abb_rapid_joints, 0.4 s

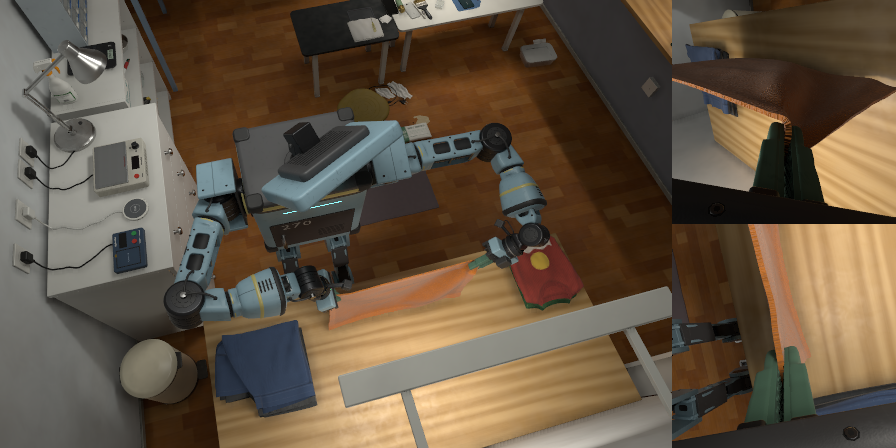R joints 111 24 -101 122 94 -58 7, 312 19 1074, 0 37 -93, 100 1 0, 3. L joints 71 96 -73 96 137 -81 158, 315 465 1068, 3 -71 -71, 26 69 -68, 3. Torso joints 515. Base. Camera 704 -69 2414, -43 10 -90, 23 97 -1
T_ROB_R: MoveAbsJ [110.5,24.3,-100.6,122.4,94.0,-57.9,7.1], vmax, fine, tool0;
T_ROB_R: g_MoveTo 2.8;
T_ROB_L: MoveAbsJ [70.9,95.8,-72.8,96.3,137.4,-80.8,158.5], vmax, fine, tool0;
T_ROB_L: g_MoveTo 2.8;
Set_torso [515.2];
Set_base [0.0,0.0,0.0];

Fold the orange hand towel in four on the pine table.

T_ROB_R: MoveAbsJ [109.0,24.2,-101.1,119.5,94.0,-57.8,4.1], vmax, fine, tool0;
T_ROB_R: g_MoveTo 0.0;
T_ROB_L: MoveAbsJ [70.4,93.1,-72.6,93.7,136.4,-80.0,159.6], vmax, fine, tool0;
T_ROB_L: g_MoveTo 0.4;
Set_base [0.1,-0.1,0.0];
